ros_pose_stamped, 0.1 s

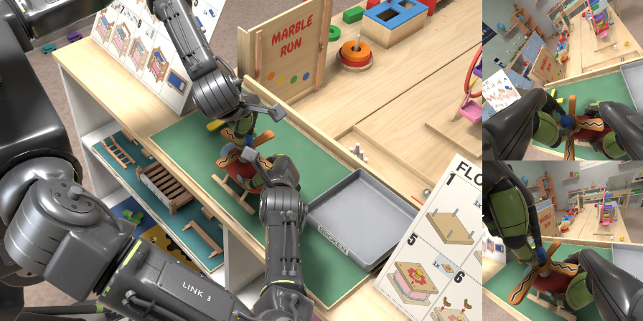R 450 -31 77, -19 71 -68, 96 28 2, 44, tips 15 18 124, 20 78 125, 4 77 126, -12 72 122, -27 73 109. L 445 2 156, 0 0 -100, -77 -64 0, 14, tips 14 -26 124, 15 -65 125, 7 -45 62, -10 -43 56, -22 -41 51. Base. Camera 17 -716 994, 34 59 -73, 87 -50 0
right_pose: {position: {x: 0.4502, y: -0.0311, z: 0.0768}, orientation: {x: -0.546, y: -0.736, z: -0.248, w: 0.313}}
right_gripper: {position: 0.0437}
right_thumb: {thumb_x: 0.0154, thumb_y: 0.0185, thumb_z: 0.1243}
right_index: {index_x: 0.0205, index_y: 0.0775, index_z: 0.1255}
right_middle: {middle_x: 0.0043, middle_y: 0.0770, middle_z: 0.1256}
right_ring: {ring_x: -0.0121, ring_y: 0.0718, ring_z: 0.1217}
right_little: {little_x: -0.0274, little_y: 0.0730, little_z: 0.1093}
left_pose: {position: {x: 0.4448, y: 0.0016, z: 0.1562}, orientation: {x: 0.905, y: -0.426, z: 0.001, w: 0.001}}
left_gripper: {position: 0.0137}
left_thumb: {thumb_x: 0.0142, thumb_y: -0.0265, thumb_z: 0.1244}
left_index: {index_x: 0.0149, index_y: -0.0652, index_z: 0.1253}
left_middle: {middle_x: 0.0068, middle_y: -0.0452, middle_z: 0.0623}
left_ring: {ring_x: -0.0100, ring_y: -0.0432, ring_z: 0.0556}
left_little: {little_x: -0.0218, little_y: -0.0415, little_z: 0.0508}
base: {forward: 0.0000, left: 0.0000, turn_left: 0.000}

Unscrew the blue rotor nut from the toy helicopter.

right_pose: {position: {x: 0.4480, y: -0.0318, z: 0.0704}, orientation: {x: -0.548, y: -0.737, z: -0.243, w: 0.313}}
right_gripper: {position: 0.0288}
right_thumb: {thumb_x: 0.0133, thumb_y: 0.0513, thumb_z: 0.1143}
right_index: {index_x: 0.0199, index_y: 0.0585, index_z: 0.1217}
right_middle: {middle_x: 0.0049, middle_y: 0.0649, middle_z: 0.1225}
right_ring: {ring_x: -0.0117, ring_y: 0.0673, ring_z: 0.1207}
right_little: {little_x: -0.0273, little_y: 0.0729, little_z: 0.1093}
left_pose: {position: {x: 0.4467, y: 0.0023, z: 0.1562}, orientation: {x: 0.784, y: -0.621, z: -0.004, w: 0.000}}
left_gripper: {position: 0.0187}
left_thumb: {thumb_x: 0.0143, thumb_y: -0.0228, thumb_z: 0.1245}
left_index: {index_x: 0.0150, index_y: -0.0691, index_z: 0.1253}
left_middle: {middle_x: 0.0068, middle_y: -0.0446, middle_z: 0.0631}
left_ring: {ring_x: -0.0102, ring_y: -0.0435, ring_z: 0.0553}
left_little: {little_x: -0.0214, little_y: -0.0415, little_z: 0.0508}
